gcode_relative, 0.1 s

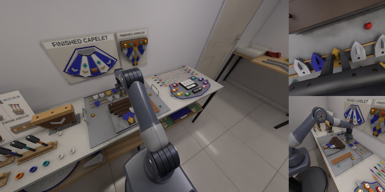R 673 -23 37, -1 1 -100, 1 100 1, 21. Base. Camera 13 115 675, 61 -33 -72, -48 -88 0

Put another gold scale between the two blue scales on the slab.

G91 G1 X-0.6 Y-0.1 Z-0.1 A0.0 B0.0 C0.0 S6.4
